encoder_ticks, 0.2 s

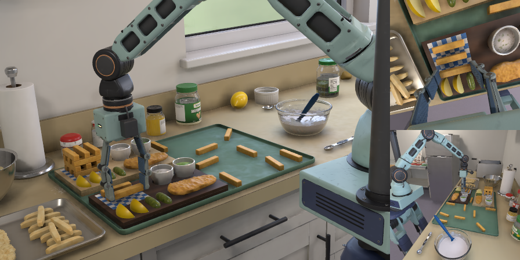R joints -60 40 -18 90 14 52 33, 399 403 57, 1 0 -100, 8 -100 0, 74. Torso joints 410. Base. Camera -625 803 541, 82 -47 -32, -51 -86 -6
1365,2507,1847,3075,2208,2634,2422,74,410,0,0,2048

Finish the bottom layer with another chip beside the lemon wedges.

1367,2512,1850,3079,2212,2624,2420,73,410,0,0,2048
